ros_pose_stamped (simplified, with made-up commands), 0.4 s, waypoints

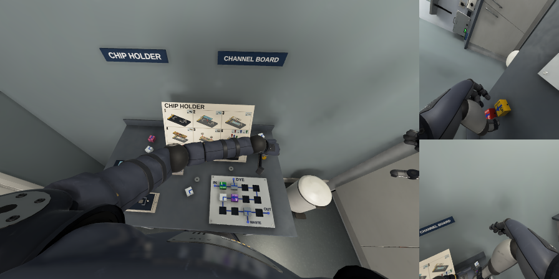R 377 -392 411, 51 72 -47, 86 -47 22, 96, tips 15 -12 123, 21 106 124, 4 106 125, -13 107 122, -28 104 102. L 550 -187 53, 43 8 -90, -19 98 0, 28, tips 15 -17 124, 15 -77 125, 6 -44 74, -10 -40 66, -22 -39 60. Base. Head 12 54. Camera 121 15 699, 57 12 -81, 21 -98 0
right_pose: {position: {x: 0.3775, y: -0.3923, z: 0.4109}, orientation: {x: -0.708, y: -0.485, z: -0.483, w: 0.176}}
right_gripper: {position: 0.0960}
right_thumb: {thumb_x: 0.0149, thumb_y: -0.0120, thumb_z: 0.1231}
right_index: {index_x: 0.0211, index_y: 0.1056, index_z: 0.1242}
right_middle: {middle_x: 0.0039, middle_y: 0.1063, middle_z: 0.1253}
right_ring: {ring_x: -0.0126, ring_y: 0.1067, ring_z: 0.1216}
right_little: {little_x: -0.0282, little_y: 0.1043, little_z: 0.1022}
left_pose: {position: {x: 0.5501, y: -0.1867, z: 0.0530}, orientation: {x: -0.092, y: 0.970, z: 0.020, w: 0.224}}
left_gripper: {position: 0.0280}
left_thumb: {thumb_x: 0.0153, thumb_y: -0.0171, thumb_z: 0.1243}
left_index: {index_x: 0.0147, index_y: -0.0767, index_z: 0.1250}
left_middle: {middle_x: 0.0061, middle_y: -0.0437, middle_z: 0.0739}
left_ring: {ring_x: -0.0099, ring_y: -0.0401, ring_z: 0.0663}
left_little: {little_x: -0.0216, little_y: -0.0387, little_z: 0.0595}
base: {forward: 0.0000, left: 0.0000, turn_left: 0.000}
head: {pan: 0.210, tilt: 0.951}

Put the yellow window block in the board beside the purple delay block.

right_pose: {position: {x: 0.3774, y: -0.3922, z: 0.4109}, orientation: {x: -0.708, y: -0.485, z: -0.483, w: 0.176}}
left_pose: {position: {x: 0.5510, y: -0.1864, z: 0.0316}, orientation: {x: -0.076, y: 0.971, z: 0.016, w: 0.225}}
left_gripper: {position: 0.0275}
left_thumb: {thumb_x: 0.0153, thumb_y: -0.0190, thumb_z: 0.1243}
left_index: {index_x: 0.0147, index_y: -0.0746, index_z: 0.1250}
left_middle: {middle_x: 0.0063, middle_y: -0.0434, middle_z: 0.0740}
left_ring: {ring_x: -0.0099, ring_y: -0.0405, ring_z: 0.0661}
left_little: {little_x: -0.0213, little_y: -0.0387, little_z: 0.0596}
head: {pan: 0.209, tilt: 0.949}
